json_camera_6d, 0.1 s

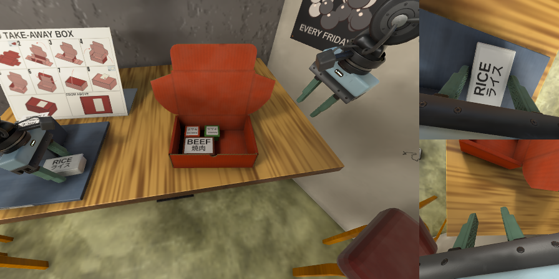R 256 -89 431, -19 48 86, -49 -80 34, 41. L -424 79 487, 23 59 78, 23 74 -63, 69. Base. Head 0 50. Camera 456, 0 -64 -77
{"right": {"position": [0.256, -0.089, 0.431], "rotation": [-0.852, 0.356, -0.383, -0.489, -0.802, 0.343], "gripper": 0.041}, "left": {"position": [-0.424, 0.079, 0.487], "rotation": [0.946, -0.322, -0.033, 0.231, 0.742, -0.630], "gripper": 0.069}, "base": [0.000, 0.000, 0.000], "head": [0.000, 0.874]}

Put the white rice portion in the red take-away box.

{"right": {"position": [0.256, -0.089, 0.431], "rotation": [-0.852, 0.356, -0.383, -0.489, -0.802, 0.343], "gripper": 0.041}, "left": {"position": [-0.423, 0.081, 0.490], "rotation": [0.946, -0.322, -0.034, 0.231, 0.743, -0.628], "gripper": 0.066}, "base": [0.000, 0.000, 0.000], "head": [0.000, 0.874]}
